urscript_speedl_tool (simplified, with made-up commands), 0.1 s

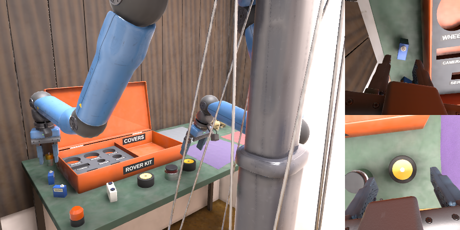R 85 398 1006, -26 93 27, 72 0 70, 94. L -467 395 887, 0 100 0, 93 0 35, 40. Base. Camera 492, 0 24 97, 100 -1 0

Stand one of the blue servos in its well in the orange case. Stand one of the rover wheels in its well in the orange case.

right: speedl(in_tool([0.000, -0.004, 0.122, 0.00, 0.00, 0.00]), a=5)
right: rq_move(0)
left: speedl(in_tool([0.005, -0.005, 0.112, -0.01, -0.01, -0.09]), a=5)
left: rq_move(146)
set_base([0.000, 0.000, 0.00])
